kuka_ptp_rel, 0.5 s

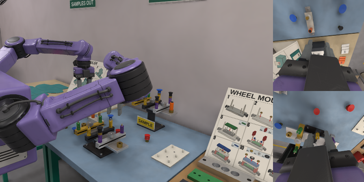R joints 119 38 74 103 -33 -106 62, 470 -119 143, -1 0 -100, 55 -84 0, 36. L joints 126 38 69 98 -29 -107 -17, 493 147 172, 0 0 -100, -96 27 0, 38. Torso joints 676. Base. Camera -80 -779 477, 69 67 -27, 70 -71 4

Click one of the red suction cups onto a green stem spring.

R: PTP_REL {A1 -9.95, A2 -5.94, A3 -1.10, A4 -7.36, A5 -10.40, A6 7.55, A7 -4.46}
L: PTP_REL {A1 0.03, A2 0.07, A3 0.00, A4 0.14, A5 -0.04, A6 0.04, A7 0.05}
